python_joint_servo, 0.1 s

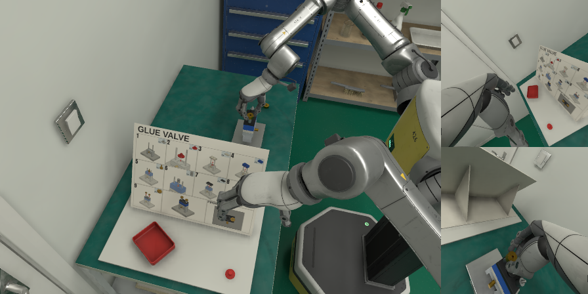R joints 109 63 -107 105 -93 38 -139, 608 -111 161, 0 0 -100, 87 49 0, 18, tips 15 32 135, 26 67 136, 7 66 135, -11 47 60. L joints 127 104 -94 120 99 -78 42, 527 422 414, 0 0 -100, -100 0 0, 104, tips 9 10 133, 25 -112 135, 7 -113 135, -11 -113 131. Torso joints 643. Base. Camera 537 730 963, 13 -63 -77, -97 -23 2
right.servo_j([1.909, 1.094, -1.861, 1.838, -1.624, 0.667, -2.419])
right.gripper.move(0.018)
right.move_thumb(0.015, 0.032, 0.135)
right.move_index(0.026, 0.067, 0.136)
right.move_middle(0.007, 0.066, 0.135)
right.move_ring(-0.011, 0.047, 0.060)
left.servo_j([2.215, 1.809, -1.638, 2.087, 1.728, -1.364, 0.735])
left.gripper.move(0.104)
left.move_thumb(0.009, 0.010, 0.133)
left.move_index(0.025, -0.112, 0.135)
left.move_middle(0.007, -0.113, 0.135)
left.move_ring(-0.011, -0.113, 0.131)
torso.move(0.643)
base.move(0.000, 0.000, 0.000)

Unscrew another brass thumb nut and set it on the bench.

right.servo_j([1.941, 1.070, -1.874, 1.858, -1.707, 0.722, -2.219])
right.gripper.move(0.019)
right.move_thumb(0.016, 0.032, 0.134)
right.move_index(0.026, 0.068, 0.136)
